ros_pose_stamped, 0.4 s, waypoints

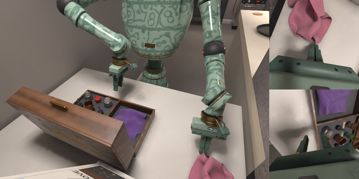R 419 -92 108, 20 -9 -98, 98 -5 21, 40. L 602 326 29, 42 1 -91, 5 -100 2, 2. Base. Camera 951 203 584, -71 -28 -64, -32 94 -5
right_pose: {position: {x: 0.4186, y: -0.0921, z: 0.1077}, orientation: {x: 0.722, y: 0.683, z: 0.044, w: 0.102}}
right_gripper: {position: 0.0404}
left_pose: {position: {x: 0.6023, y: 0.3260, z: 0.0292}, orientation: {x: 0.976, y: 0.029, z: 0.218, w: 0.002}}
left_gripper: {position: 0.0018}
base: {forward: 0.0000, left: 0.0000, turn_left: 0.000}

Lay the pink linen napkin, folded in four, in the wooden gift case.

right_pose: {position: {x: 0.4461, y: -0.0534, z: 0.1423}, orientation: {x: 0.731, y: 0.672, z: 0.111, w: -0.045}}
left_pose: {position: {x: 0.6111, y: 0.3054, z: 0.1778}, orientation: {x: 0.964, y: -0.044, z: 0.261, w: 0.017}}
left_gripper: {position: 0.0000}
